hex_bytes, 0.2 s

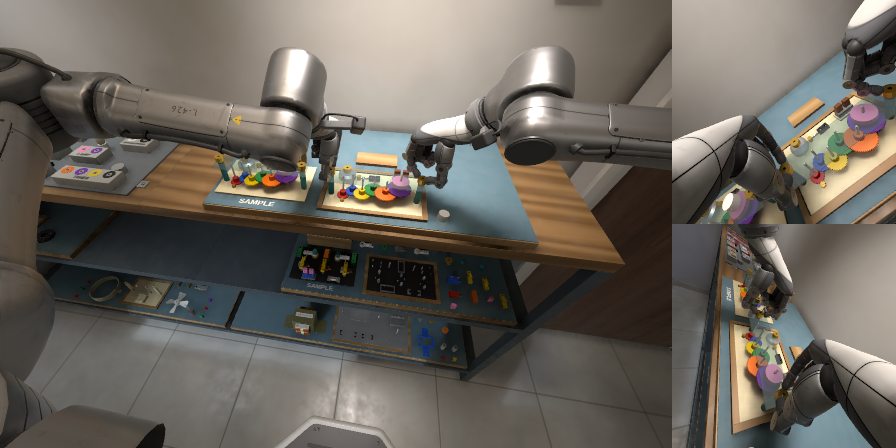R 175 347 443, 0 100 0, -65 0 76, 4, tips 17 36 121, 19 65 123, 7 47 77, -11 44 69. L -13 349 473, 1 100 -1, -22 -1 -98, 6, tips 17 -36 123, 18 -68 124, 7 -47 80, -11 -43 72. Base. Camera 1296, 0 73 68, 100 0 0

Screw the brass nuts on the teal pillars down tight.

80680180180F80CBFCFFF8008008008008008008008008008008008007F18088028087F87FBFFF82070178683990E7798018017D88008007DC800800800
